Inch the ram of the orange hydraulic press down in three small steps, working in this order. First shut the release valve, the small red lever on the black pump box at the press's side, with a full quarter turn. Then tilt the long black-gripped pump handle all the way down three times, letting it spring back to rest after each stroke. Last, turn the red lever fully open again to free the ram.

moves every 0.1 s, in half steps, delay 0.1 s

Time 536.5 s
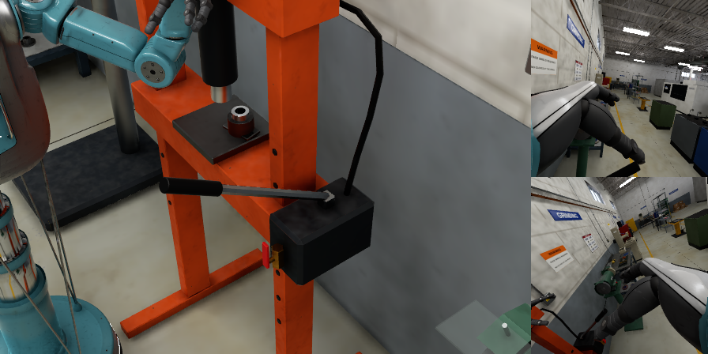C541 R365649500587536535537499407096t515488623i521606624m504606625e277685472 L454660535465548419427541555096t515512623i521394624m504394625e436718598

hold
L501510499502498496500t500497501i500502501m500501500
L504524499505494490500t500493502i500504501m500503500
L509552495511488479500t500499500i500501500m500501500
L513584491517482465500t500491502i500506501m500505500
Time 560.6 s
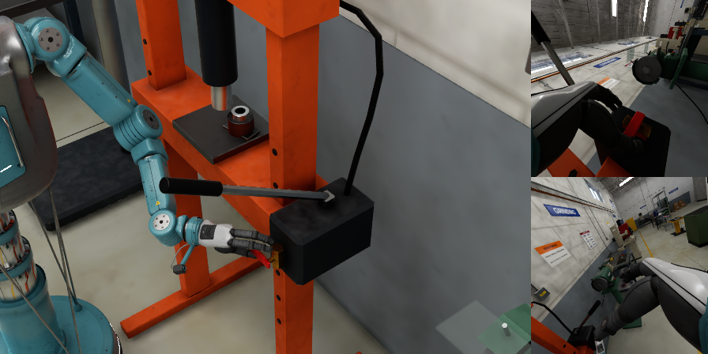C541 R366668499587536535537500407096t515488623i521606624m504606625e274700470 L489797529589546504460573556077t521503624i521411626m504410625e416771609

L517462471547500533500t492489500e536466472
L520468465548502534500t491487500
L523476463543502531500t491486500
L523484463537500525500t492486500
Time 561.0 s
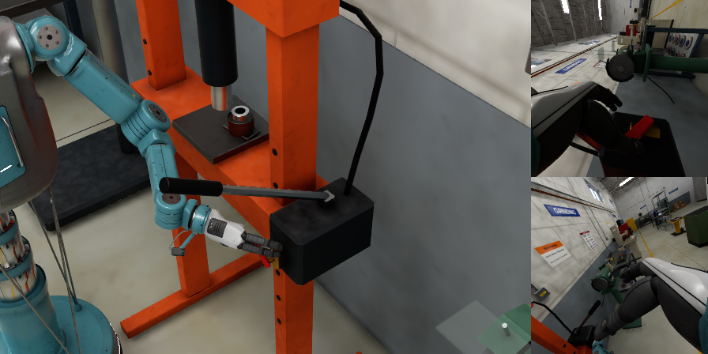C541 R365668500587536535537499407096t515488623i521606624m504606625e274700470 L492791524576561521447540575077t518502624i521411626m504410625e422764601

L521490467525500518500t492485500
L519494471512502510500t493484500
L517496474506502503500t494483500
L516496477t495482500
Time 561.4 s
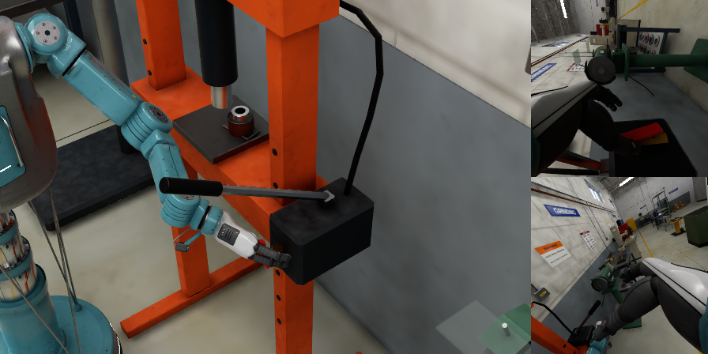C541 R365668500587536535537499407096t515488623i521606624m504606625e274700470 L496790519569566531443522579076t514501624i521411626m504410625e424759591

L512498483t496481500
Lt498479500
Lt498477500
Lt499476500
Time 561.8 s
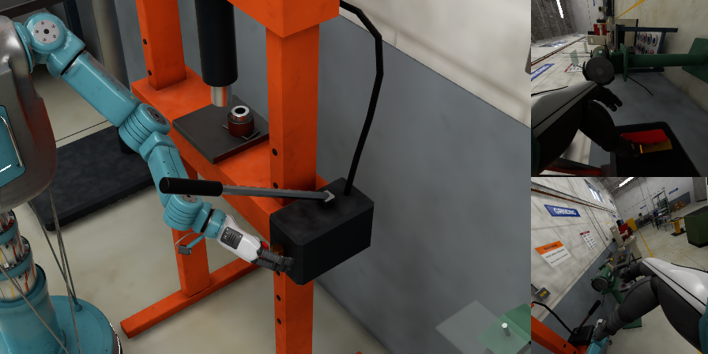C541 R365668500587536535537499407096t515488623i521606624m504606625e274700470 L497790518568565532443521579078t512503624i521411626m504410625e423758589

Lt500474499
L502498496496502498500t500478500i500498500m500498500
L491498505492502497500t501477500
L470494514485504492500t501482501i500494500m500494500
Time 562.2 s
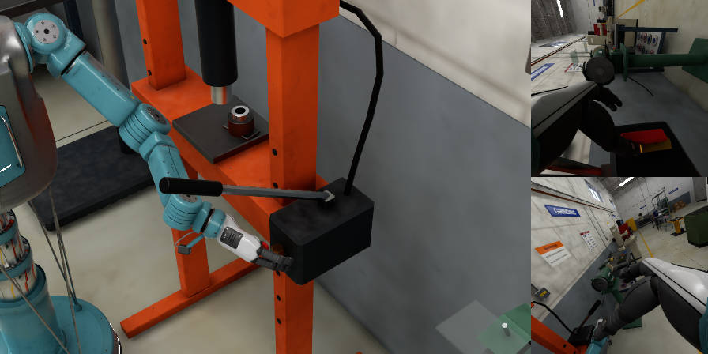C541 R365668500587536535537499407096t515488623i521606624m504606625e274700470 L496790518569566531443522579076t513500624i521410626m504410625e423760592

L436488516476504489500t501486502
L409486511472504488500t502492501
L399486503474502489500t501512501i500495500m500495500e472536543
L404486497478500491500t501514500i500501500m500501500e471530524
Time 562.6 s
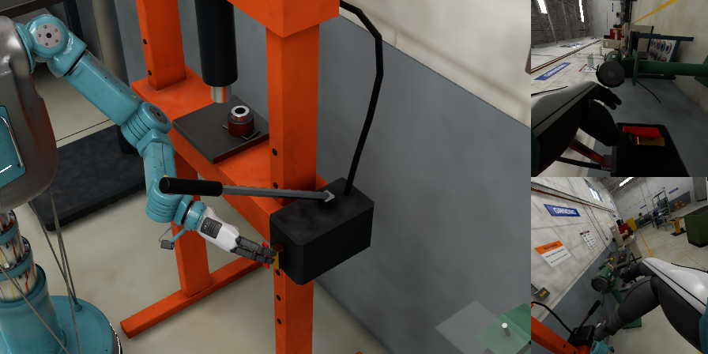C541 R365668500587536535537499407096t515488623i521606624m504606625e274700470 L482787520575564517448540576066t514485625i521404626m504404625e420767603

L412490494482500492500t501519499i500496500m500496500e471528513
L431494496486500494500
L456496497492500497500t501509498i500495499m500494499
L477498499m500497500
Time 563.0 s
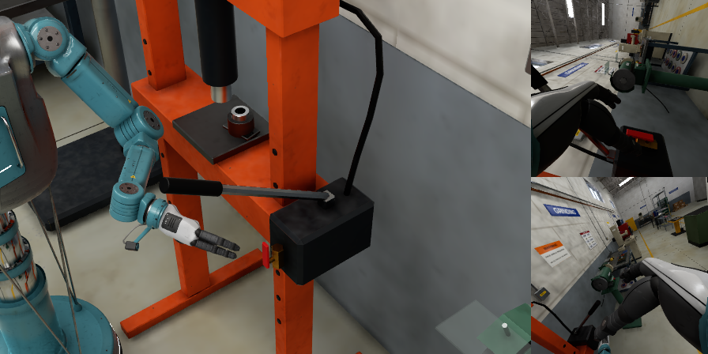C541 R365668500587536535537500407096t515488623i521606624m504606625e274700470 L466784519578562509451552570091t515505625i521399626m504400626e415772605

L492500500m500498500
hold
Lt500501500
hold
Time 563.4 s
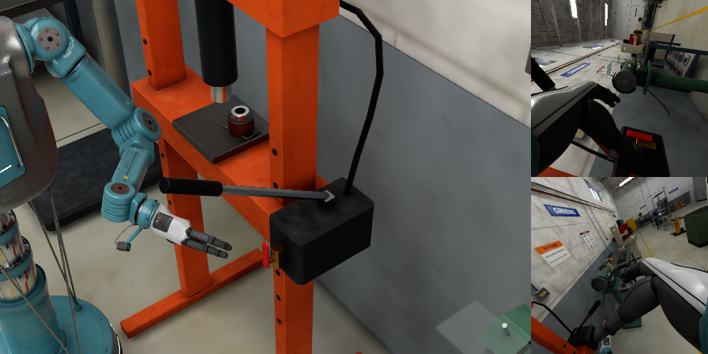C541 R365668500587536535537499407096t515488623i521606624m504606625e274700470 L464784519578562509451552570095t515508624i521398625m504398625e414772605

hold
hold
hold
hold
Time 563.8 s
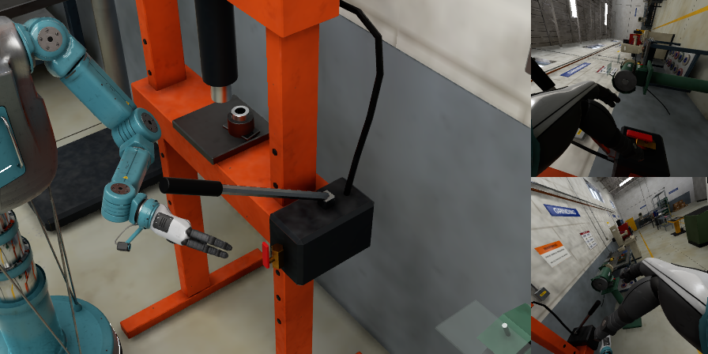C541 R365668500587536535537499407096t515488623i521606624m504606625e274700470 L464784519578562509451552570096t515509624i521398625m504398625e414772605

hold
hold
hold
hold
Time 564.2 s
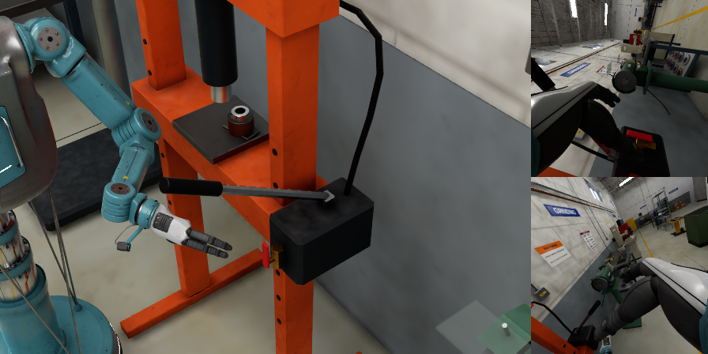C541 R365668500587536535537499407096t515488623i521606624m504606625e274700470 L464784519578562509451552570096t515509624i521398625m504398625e414772605

done
